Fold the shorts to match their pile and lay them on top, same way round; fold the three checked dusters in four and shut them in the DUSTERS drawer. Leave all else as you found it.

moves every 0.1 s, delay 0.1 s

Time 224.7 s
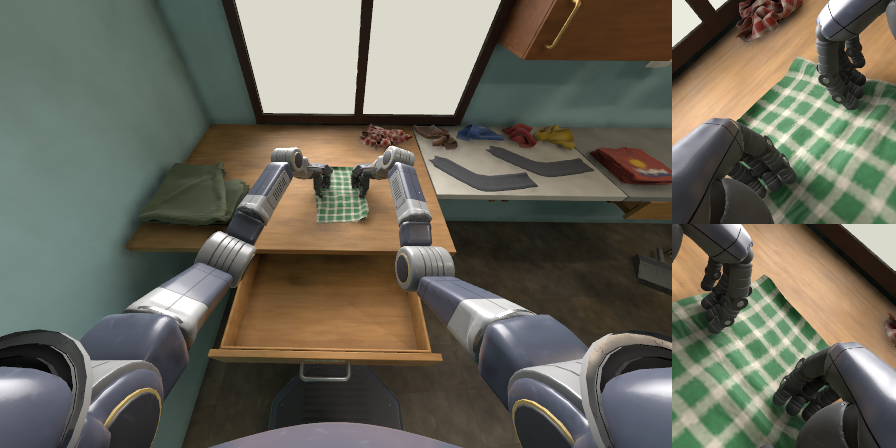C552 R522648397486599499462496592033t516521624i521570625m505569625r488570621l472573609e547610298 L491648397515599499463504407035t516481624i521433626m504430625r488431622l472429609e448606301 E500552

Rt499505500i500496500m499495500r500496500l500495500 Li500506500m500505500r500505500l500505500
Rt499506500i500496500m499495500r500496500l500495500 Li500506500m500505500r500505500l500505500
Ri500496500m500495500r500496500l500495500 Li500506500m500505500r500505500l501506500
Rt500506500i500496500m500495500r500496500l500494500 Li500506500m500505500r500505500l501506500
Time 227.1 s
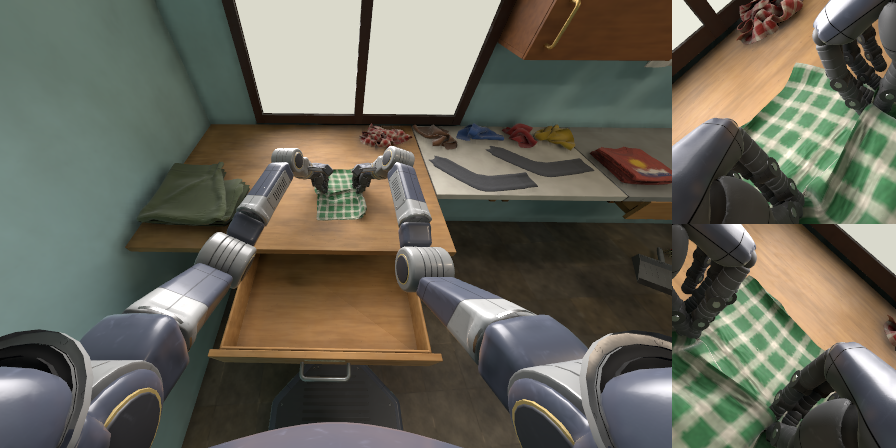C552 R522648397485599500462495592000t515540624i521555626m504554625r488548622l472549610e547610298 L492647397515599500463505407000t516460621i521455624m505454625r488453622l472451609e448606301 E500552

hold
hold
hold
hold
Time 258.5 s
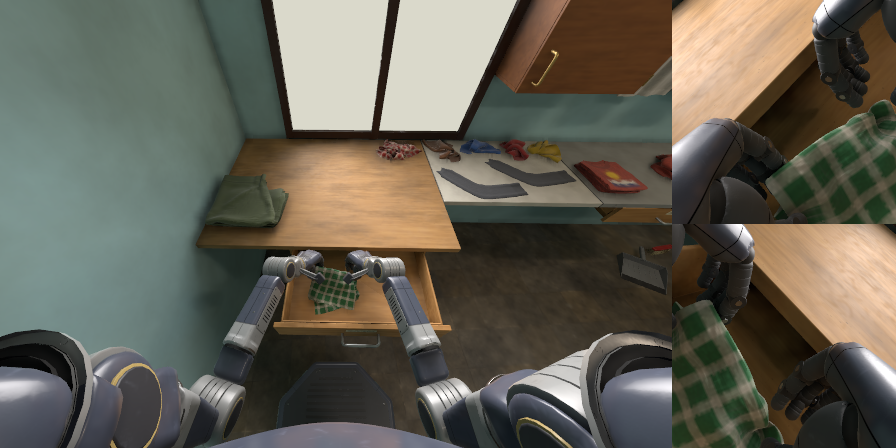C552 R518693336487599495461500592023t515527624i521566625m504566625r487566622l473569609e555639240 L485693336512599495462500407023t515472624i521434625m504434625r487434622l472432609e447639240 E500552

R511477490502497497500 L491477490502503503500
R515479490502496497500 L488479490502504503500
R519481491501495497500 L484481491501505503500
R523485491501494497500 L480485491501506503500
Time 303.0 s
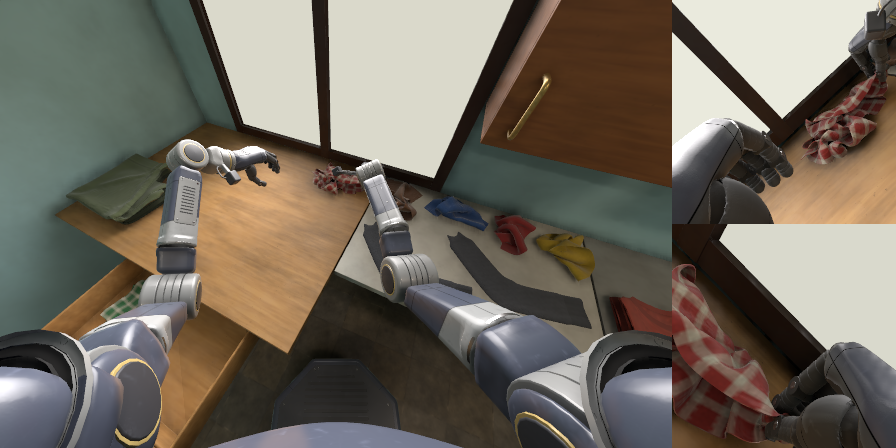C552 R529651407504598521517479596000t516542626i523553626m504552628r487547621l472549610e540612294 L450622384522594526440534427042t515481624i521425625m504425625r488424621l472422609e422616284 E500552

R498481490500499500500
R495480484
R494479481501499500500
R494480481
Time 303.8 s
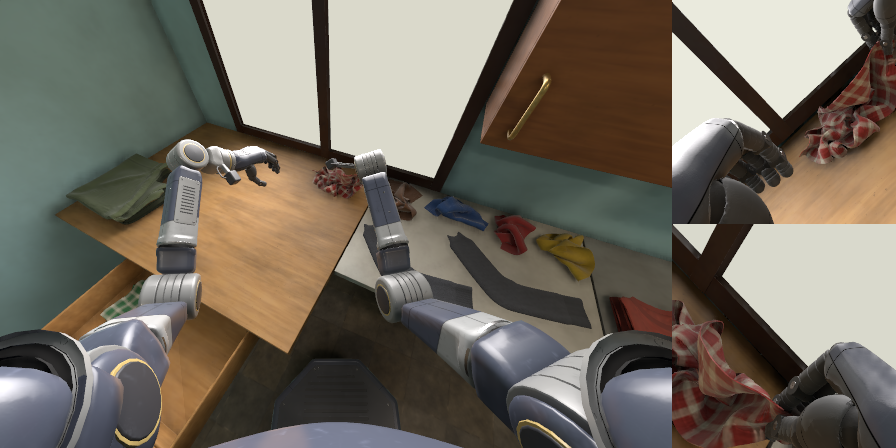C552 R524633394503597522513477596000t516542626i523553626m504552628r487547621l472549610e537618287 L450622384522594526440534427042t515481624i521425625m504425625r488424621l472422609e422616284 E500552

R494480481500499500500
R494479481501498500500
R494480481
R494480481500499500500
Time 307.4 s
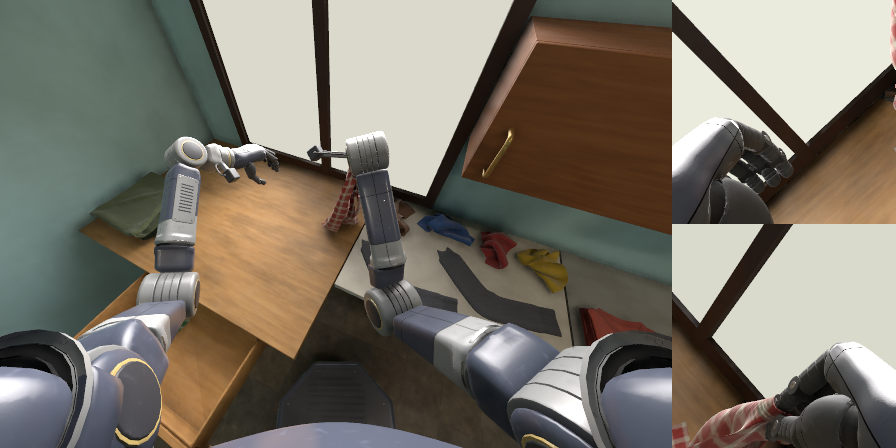C552 R516607372502597525508474596000t516542626i523552626m504552628r487547621l472549610e532621282 L450620384522594526440534427042t515481624i521425625m504425625r488424621l472422609e422616284 E500552

R501480499e501480500 L501480499e500479501
R501484498e502482498 L501484498e501481499
R501491498e502488497 L501490498e501487499
Re501495498
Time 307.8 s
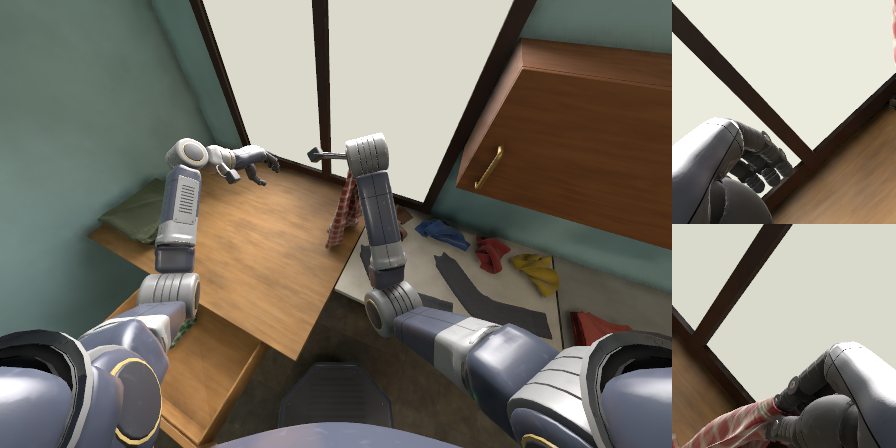C552 R516609372502597525508474596000t516542626i523552626m504552628r487547621l472549610e532621282 L450621384522594526440534427042t515481624i521425625m504425625r488424621l472422609e422616284 E500552

hold
hold
hold
R501498499
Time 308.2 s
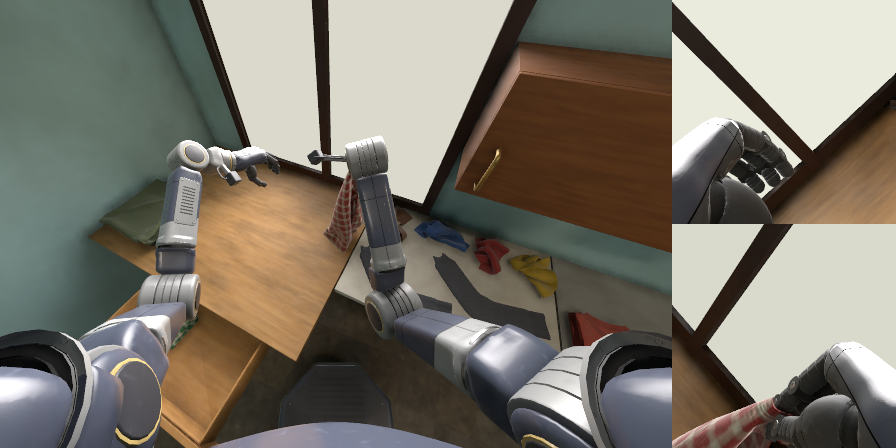C552 R516610372502597525508475596000t516542626i523552626m504552628r487547621l472549610e532621281 L450622384522594526440534427042t515481624i521425625m504425625r488424621l472422609e422616284 E500552

hold
hold
hold
hold
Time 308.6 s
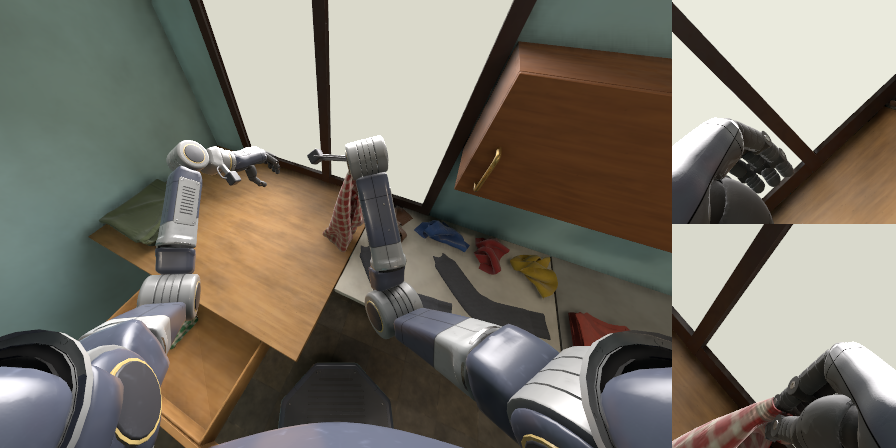C552 R516610372502597525508475596000t516542626i523552626m504552628r487547621l472549610e532621281 L450622384522594526440534427042t515481624i521425625m504425625r488424621l472422609e422616284 E500552

L501499499
hold
hold
R498496497501499500500 L498500496501501499500
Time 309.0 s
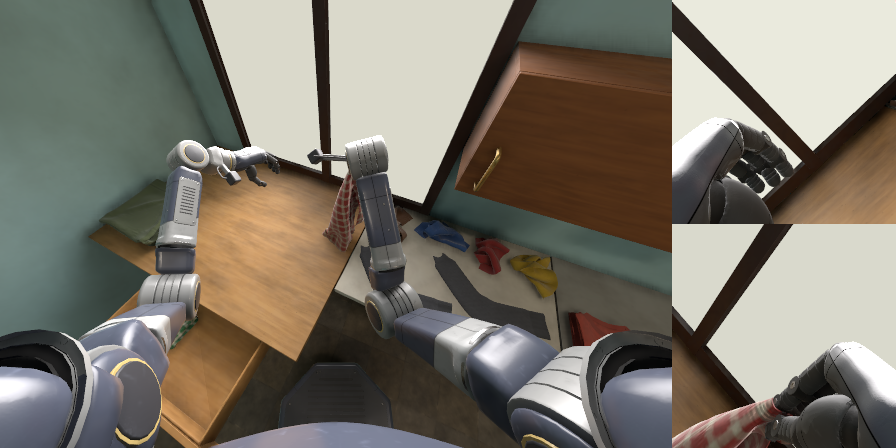C552 R516610372502597525508475596000t516542626i523552626m504552628r487547621l472549610e532621281 L450622384522594526440534427042t515481624i521425625m504425625r488424621l472422609e422616284 E500552

R494492495502499500500 L494502493501502498500
R490489493502499500500 L490504490501502497500
R487486491503499500500 L488505487501502496500
R487485491503499500500 L487506486502503495500
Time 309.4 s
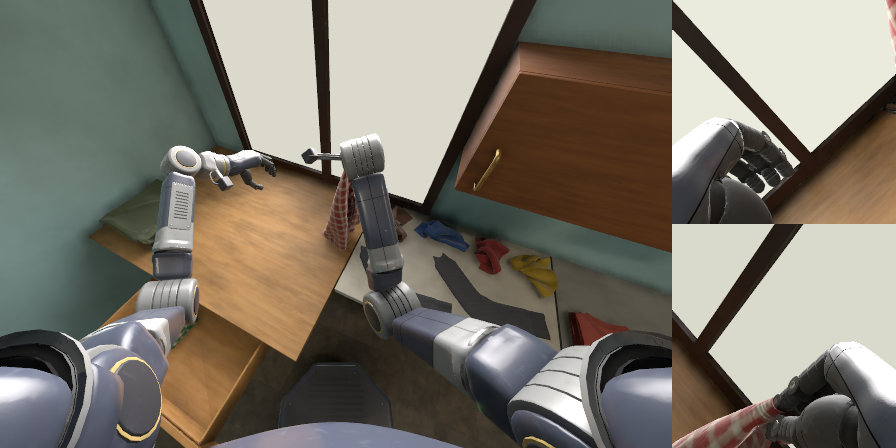C552 R513606371502596528507472596000t516542626i523552626m504552628r487547621l472549610e531621281 L446624381526593527440537430042t515481624i521425625m504425625r488424621l472422609e421617282 E500552

R487485491503499500500 L487506486502503495500
R487485491503498500500 L487507487501502495500
R487485491503498500500 L487506487501503495500
R487485491503499500500 L487506487501503496500
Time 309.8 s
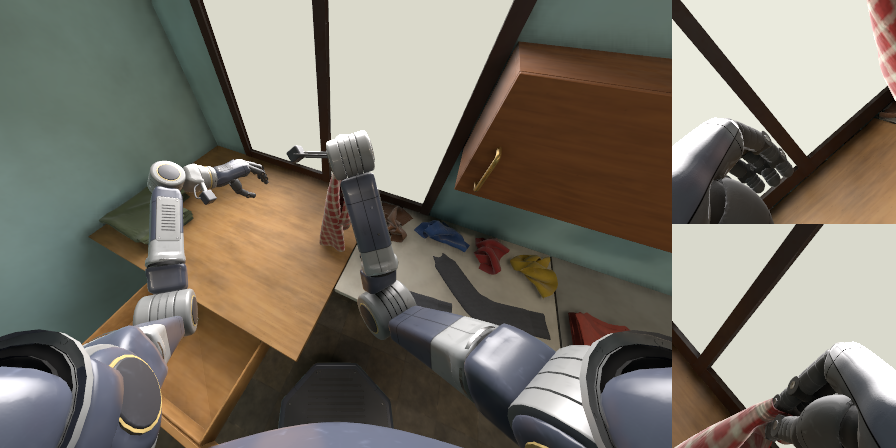C552 R506600367501595533504467594000t516542626i523552626m504552628r487547621l472549610e529619281 L440627375534590528440544433042t515481624i521425625m504425625r488424621l472422609e421621277 E500552

R487485492503499500500 L487506486501503496500
R487485492503498500500 L486506486501503495500
R487485491503498500500 L487506487502503495500
R488485491503499500500 L487506487502502496500
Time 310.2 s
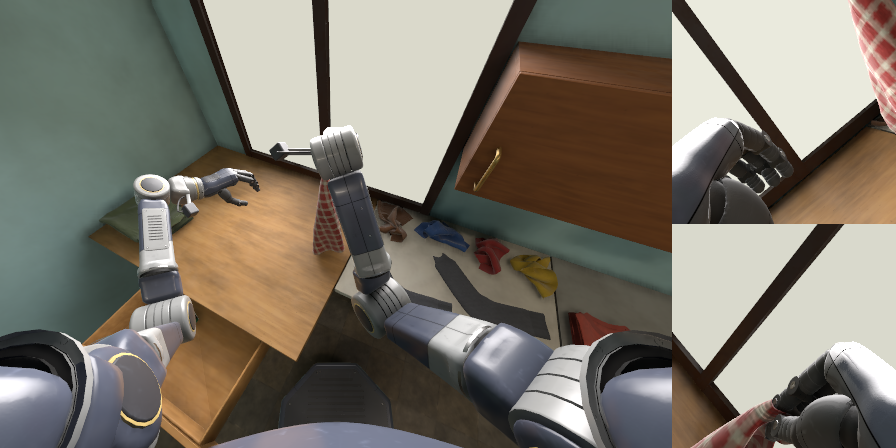C552 R500593364501593537502463593000t516542626i523552626m504552628r487547621l472549610e526618282 L434630370542586528440550437042t515481624i521425625m504425625r488424621l472422609e420622273 E500552

R488485491503499500500 L487506487501502496500
R487485491503498500500 L487506487501503495500
R487486491503498500500 L488506487501503495500
R490489493 L490505489501502497500
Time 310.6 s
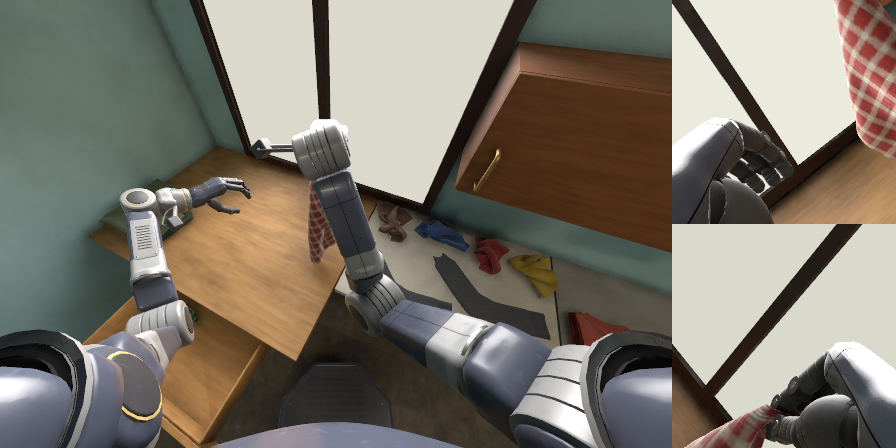C552 R494587361500591541500459591000t516542626i523552626m504552628r487547621l472549610e523615282 L428633364549582529442556440042t515481624i521425625m504425625r488424621l472422609e419623271 E500552

R494491495501500500500 L493503492501502498500
R498495497
R500499498 L500499498
hold
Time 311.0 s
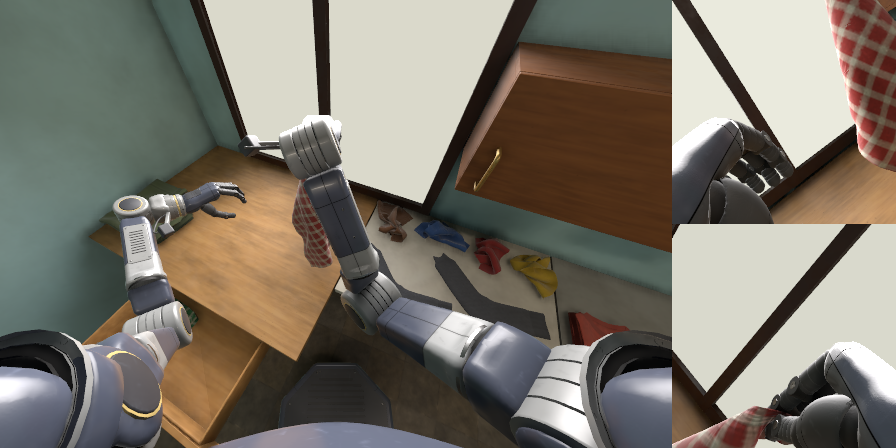C552 R491584359500591542500458591000t516542626i523552626m504552628r487547621l472549610e521614282 L426634362552580528442558442042t515481624i521425625m504425625r488424621l472422609e419623270 E500552

hold
L501499499
hold
hold
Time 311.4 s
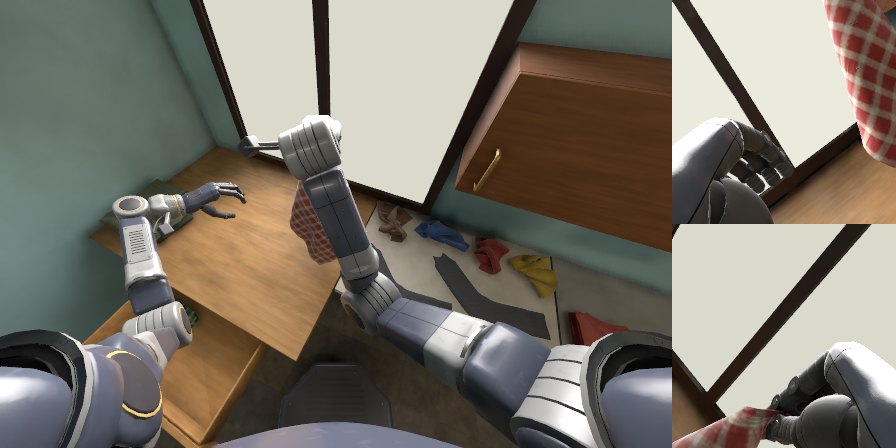C552 R491584359500591542500458591000t516542626i523552626m504552628r487547621l472549610e521614282 L426634362552580528442558442042t515481624i521425625m504425625r488424621l472422609e418623270 E500552

hold
hold
hold
hold
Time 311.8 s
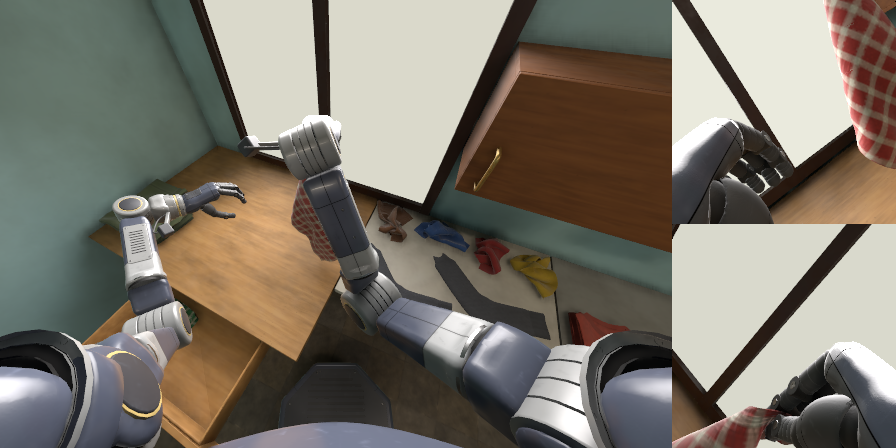C552 R491584359500591542500458591000t516542626i523552626m504552628r487547621l472549610e521614282 L426634362552581528442558442042t515481624i521425625m504425625r488424621l472422609e418623270 E500552

hold
hold
hold
hold
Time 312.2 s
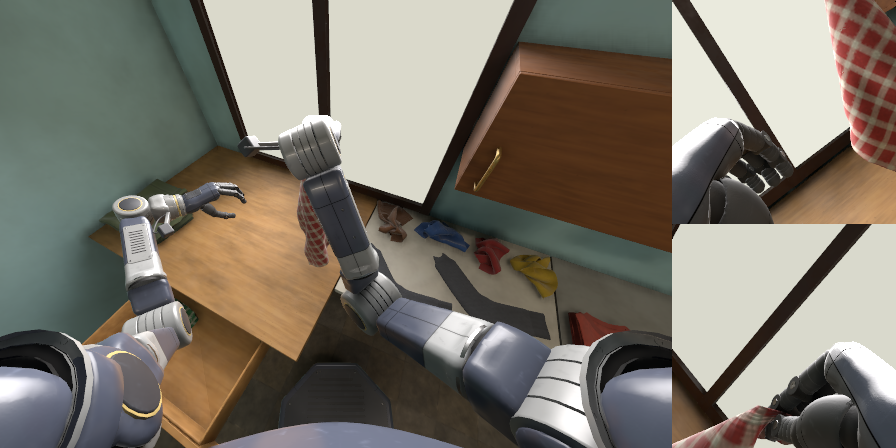C552 R491584359500591542500458591000t516542626i523552626m504552628r487547621l472549610e521614282 L426634362552581528442558442042t515481624i521425625m504425625r488424621l472422609e418623270 E500552

hold
hold
hold
hold
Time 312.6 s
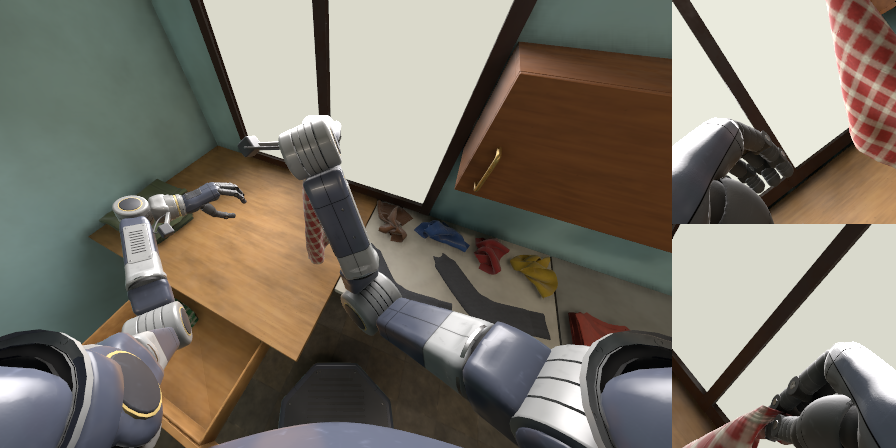C552 R491584359500591542500458591000t516542626i523552626m504552628r487547621l472549610e521614282 L426634362552581528442558442042t515481624i521425625m504425625r488424621l472422609e418623270 E500552

hold
hold
hold
hold
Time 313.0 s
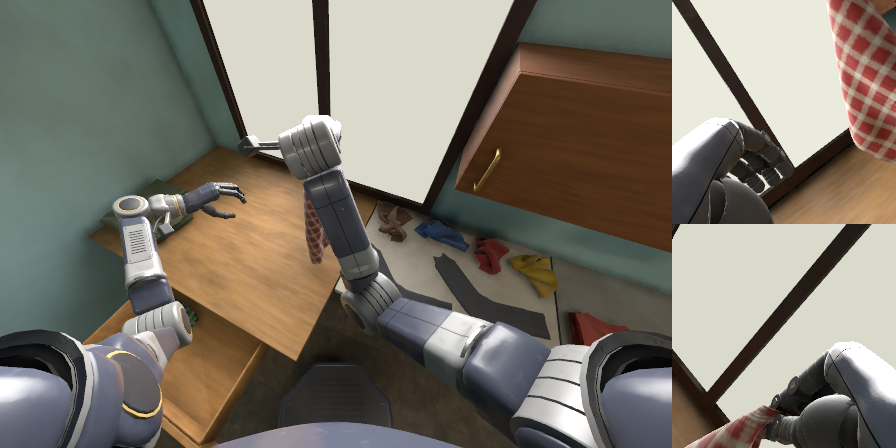C552 R491584359500591542500458591000t516542626i523552626m504552628r487547621l472549610e521614282 L426634362552581528442558442042t515481624i521425625m504425625r488424621l472422609e418623270 E500552

hold
hold
hold
hold
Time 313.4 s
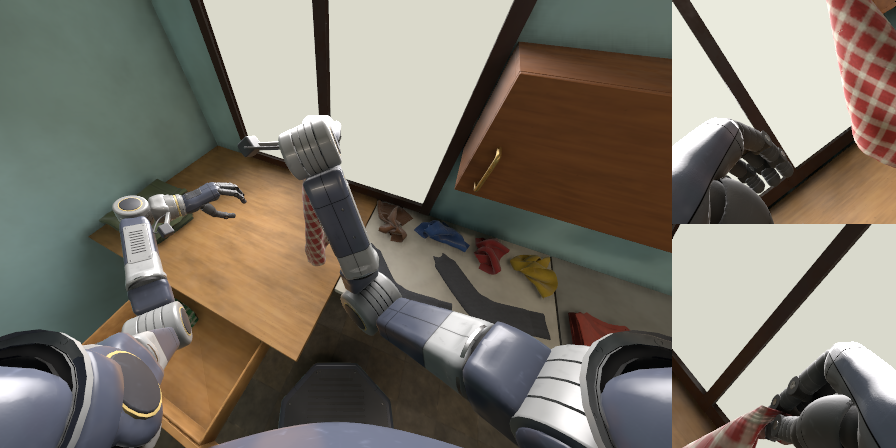C552 R491584359500591542500458591000t516542626i523552626m504552628r487547621l472549610e521614282 L426634362552581528442558442042t515481624i521425625m504425625r488424621l472422609e418623270 E500552

hold
hold
hold
hold
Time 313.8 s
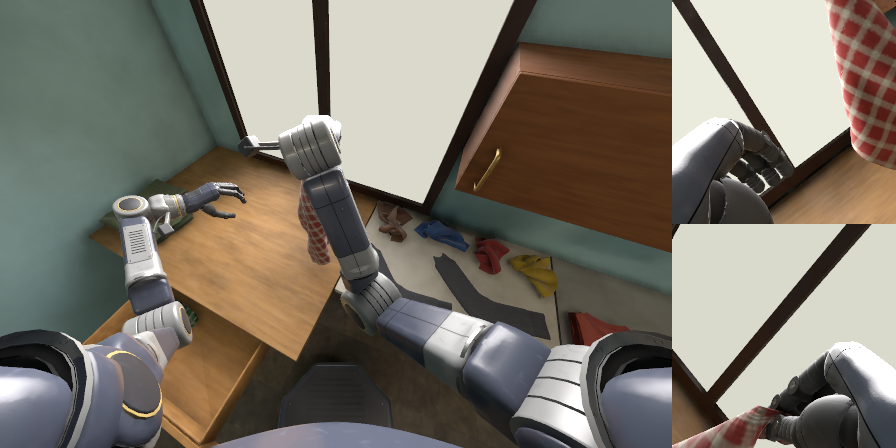C552 R491584359500591542500458591000t516542626i523552626m504552628r487547621l472549610e521614282 L426634362552581528442558442042t515481624i521425625m504425625r488424621l472422609e418623270 E500552

hold
hold
hold
hold
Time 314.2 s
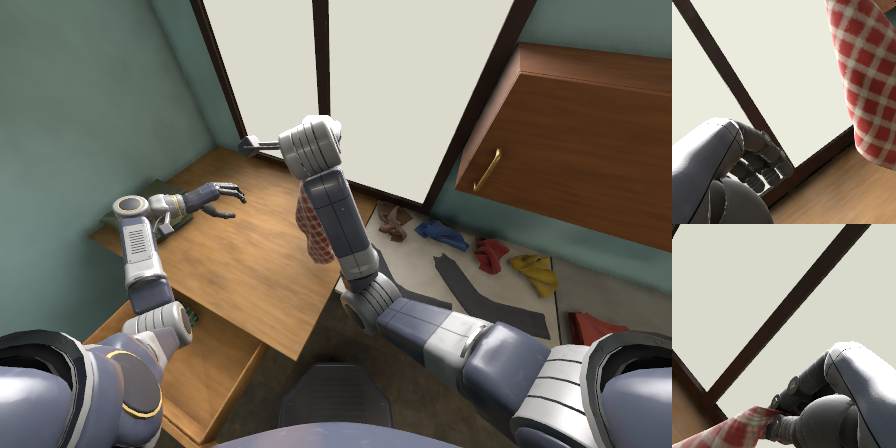C552 R491584359500591542500458591000t516542626i523552626m504552628r487547621l472549610e521614282 L426634362552581528442558442042t515481624i521425625m504425625r488424621l472422609e418623270 E500552

hold
hold
hold
hold
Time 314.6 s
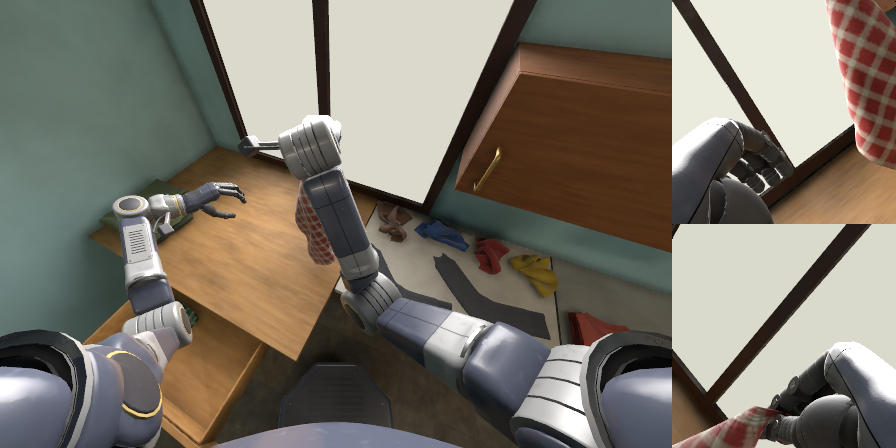C552 R491584359500591542500458591000t516542626i523552626m504552628r487547621l472549610e521614282 L426634362552581528442558442042t515481624i521425625m504425625r488424621l472422609e418623270 E500552

hold
hold
hold
hold
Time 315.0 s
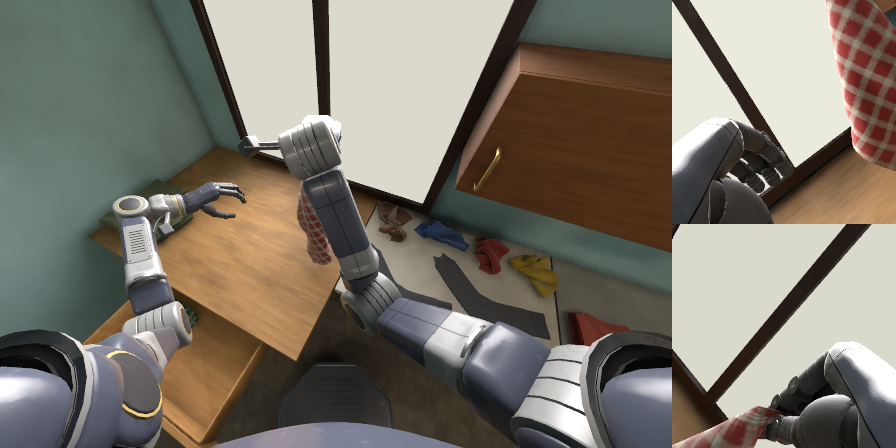C552 R491584359500591542500458591000t516542626i523552626m504552628r487547621l472549610e521614282 L426634362552581528442558442042t515481624i521425625m504425625r488424621l472422609e418623270 E500552

hold
hold
hold
hold
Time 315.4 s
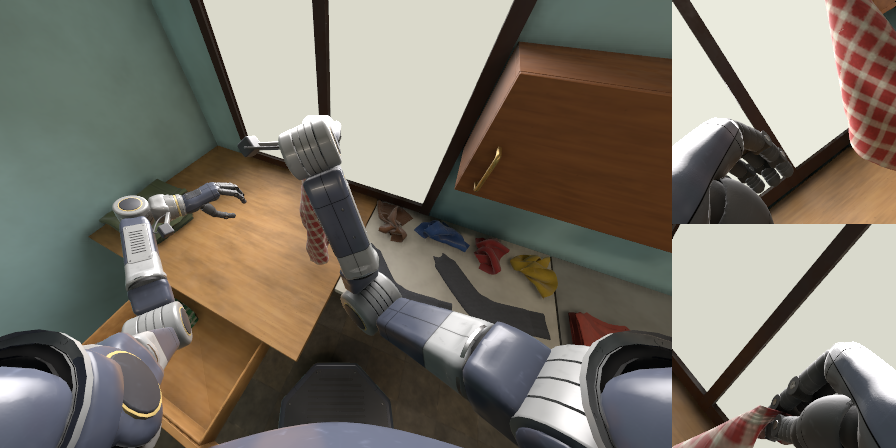C552 R491584359500591542500458591000t516542626i523552626m504552628r487547621l472549610e521614282 L426634362552581528442558442042t515481624i521425625m504425625r488424621l472422609e418623270 E500552

hold
hold
hold
hold
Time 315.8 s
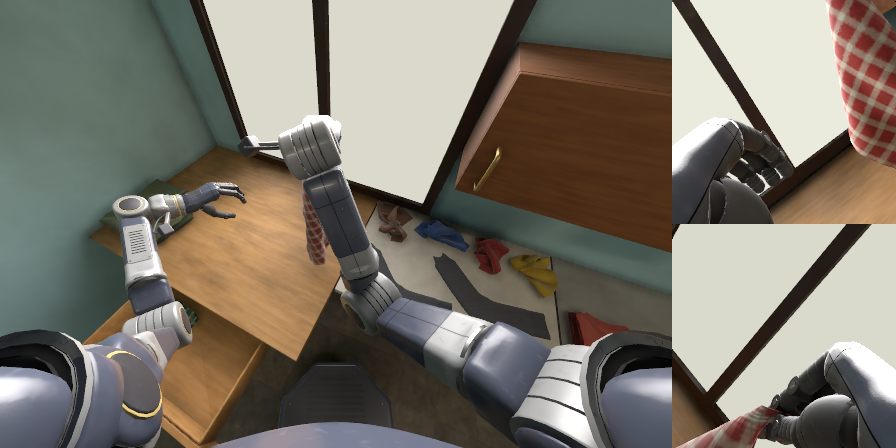C552 R491584359500591542500458591000t516542626i523552626m504552628r487547621l472549610e521614282 L426634362552581528442558442042t515481624i521425625m504425625r488424621l472422609e418623270 E500552

hold
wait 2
R501498499501497501500 L501499499499501500500
R502498499501494501500 L502499500
R502498499501491501500 L502500500499502499500
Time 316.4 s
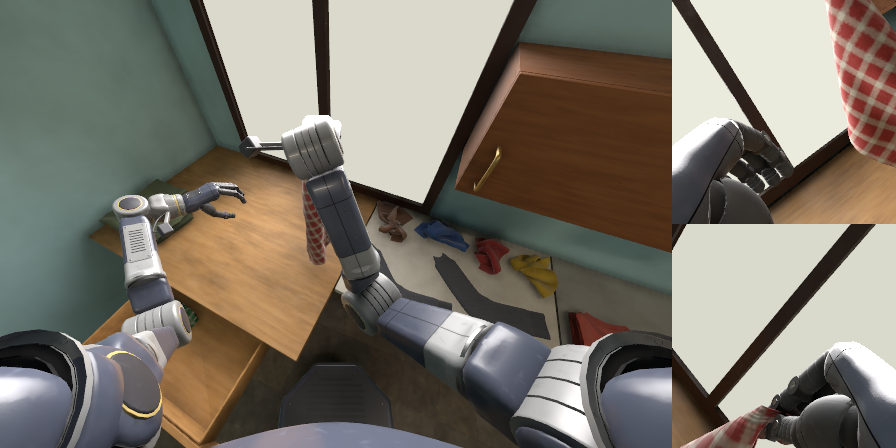C552 R491584359498590543497457590000t516542626i523552626m504552628r487547621l472549610e521614282 L426634362552581527442557442042t515481624i521425625m504425625r488424621l472422609e418623270 E500552

R502497499502488501500 L502500500498503499500
R502496499502487501500 L503500501498503500500
R502497499501487501500 L503500501498503500500
R502497499501487501500 L502501500498503499500
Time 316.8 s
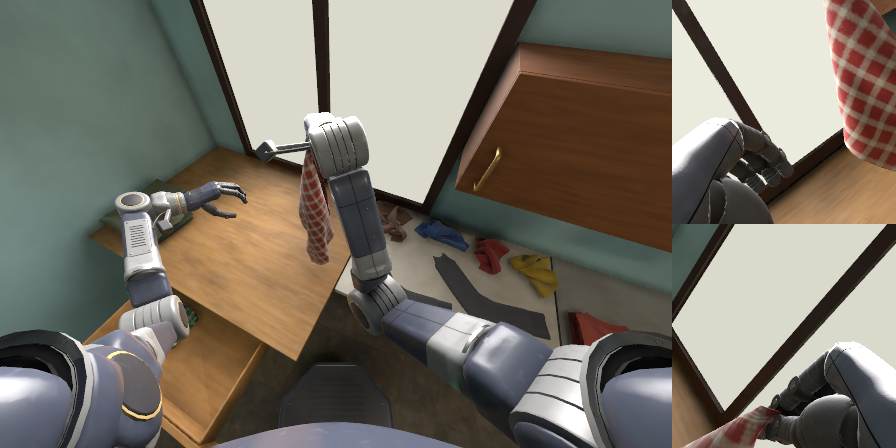C552 R491583359489589544481455587000t516542626i523552626m504552628r487547621l472549610e524615283 L426635362554581523440556443042t515481624i521425625m504425625r488424621l472422609e417621272 E500552

R501497499501487502500 L502501500498502499500
R502497499502487502500 L502501500498502500500
R502497499502487501500 L502500501498503500500
R502497499501488501500 L503500501498503499500
